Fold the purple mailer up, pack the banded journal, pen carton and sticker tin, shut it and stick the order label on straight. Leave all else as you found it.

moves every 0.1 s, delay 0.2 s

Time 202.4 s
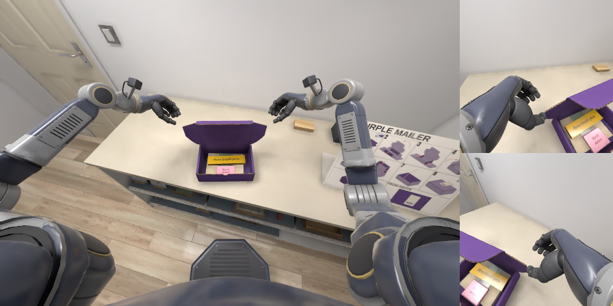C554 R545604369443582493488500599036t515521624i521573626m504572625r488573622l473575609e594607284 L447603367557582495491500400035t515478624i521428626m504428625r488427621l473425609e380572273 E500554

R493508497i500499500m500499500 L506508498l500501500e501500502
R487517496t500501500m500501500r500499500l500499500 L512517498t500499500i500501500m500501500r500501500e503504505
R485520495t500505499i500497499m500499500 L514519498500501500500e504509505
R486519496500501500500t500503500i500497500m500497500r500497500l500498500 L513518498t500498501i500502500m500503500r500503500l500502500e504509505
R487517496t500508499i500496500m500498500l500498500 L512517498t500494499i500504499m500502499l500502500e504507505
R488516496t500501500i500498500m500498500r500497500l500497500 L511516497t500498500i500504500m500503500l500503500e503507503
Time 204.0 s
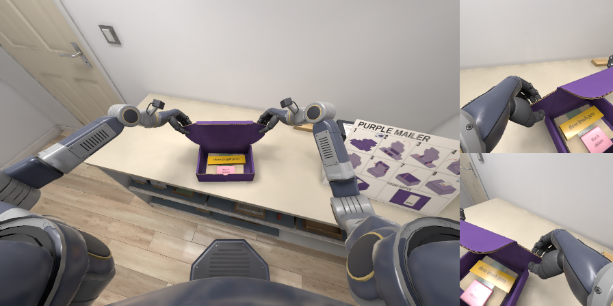C554 R534619367443582493489500599019t515531625i521564626m504565626r488565622l473567609e588615279 L457619366557582494491500400020t515471624i521436625m504435625r488435621l473433609e382577276 E500554

Rt500504500i500494500m500495500r500495500l500494500 Lt500496500i500504500m500505500r500504500l500505500
Rt500505500i500494500m500494500r500495500l500494500 Lt500496500i500504500m500505500r500504500l500506500
Rt500505500i500494500m500495500r500495500l500494500 Lt500496500i500504500m500505500r500504500l500506500
Rt500500499i500495500m500494500r500495500l500494500 Lt500496500i500504500m500505500r500504500l500506500
Rt501507497i500495498m500499499r500493500l500494500 Lt500496500i500505500m500505500r500505500l500505500
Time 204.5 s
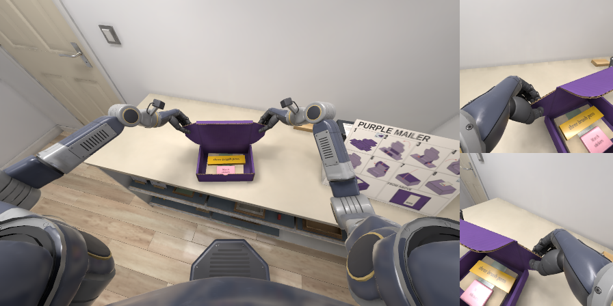C554 R534619367443582493489500599004t515537625i521555626m504557626r488558622l473559610e588615279 L457619366557582494491500400007t515465624i521442625m504442625r488440621l473440609e382577276 E500554

Rt502519492i499490495m500497497 Lt500496500i500505500m500504500r500504500
Rt504531486i498485493m501495496 Lt500498500i500501500m500500499r500507500l500503500
Rt504532484i498484492m501493496r501495498 Lt501487495i499505497m500503498
Rt504530485i499483492r501494497 Lt503475488i499511494m500506496
R501500498500501500500i501482492 L501499498500499500500t504469484i499517492m500509496r500504498
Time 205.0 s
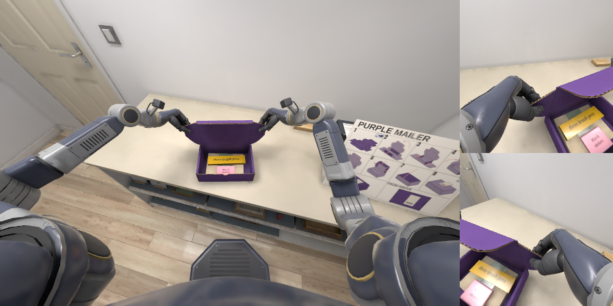C554 R534619367443582493489500599000t515540624i521553626m504553624r487551623l472551610e588615279 L457619366557582495491500400000t515462625i521446626m504447626r488447622l473448610e383577276 E500554

R501499495500508500500i502481492 L500499495500492500500t503471485m501509495r501505498
R500499492500515500500 L501499492500485501500l500501500
R499499490500518500500 L502498490500482500500m501508496
R498499490500519500500t502530485i496483492 L504499490500482499500r501505497
R497500491500519500500 L505500491500482499500r501506497
